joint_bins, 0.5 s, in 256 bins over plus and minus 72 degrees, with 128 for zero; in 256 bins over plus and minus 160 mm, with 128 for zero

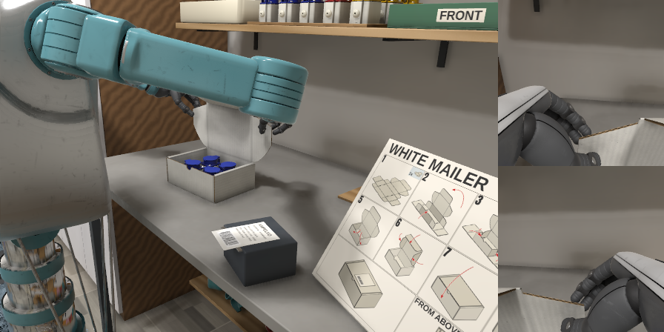R joints 77 52 -88 102 34 -31 107, 593 -151 992, 22 68 -70, 97 -25 6, 21, tips 15 29 124, 21 65 125, 4 65 126. L joints 93 54 -109 105 23 -27 128, 583 165 992, 23 -67 -71, -96 -28 -6, 22, tips 15 -28 124, 21 -64 125, 4 -66 125. Torso joints 335. Base. Camera -221 -882 1269, 67 66 -33, 71 -71 2

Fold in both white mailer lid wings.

128 128 128 128 128 128 128 31 128 132 128 128 124 128 128 124 128 128 128 128 128 128 128 128 34 128 128 129 128 129 129 128 132 129 128 128 128 128
